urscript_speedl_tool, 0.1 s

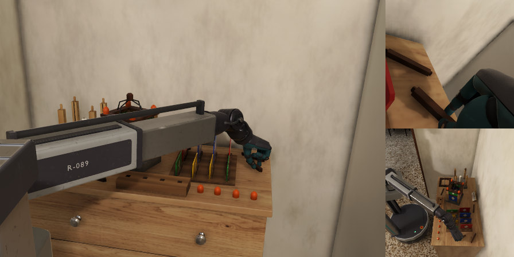R 231 511 1125, 11 99 7, 86 -13 49, 0, tips 16 41 122, 16 63 122, 7 33 71, -8 28 64, -17 31 56. Base. Camera 1492, 1 33 95, 100 -3 0

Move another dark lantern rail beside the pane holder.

speedl(in_tool([-0.001, -0.002, 0.029, 0.00, 0.00, 0.00]), a=5)
rq_move(255)
set_thumb([0.000, 0.000, 0.000])
set_index([0.000, 0.000, 0.000])
set_middle([0.000, 0.000, 0.000])
set_ring([0.000, 0.000, 0.000])
set_little([0.000, 0.000, 0.000])
set_base([0.000, 0.000, 0.00])
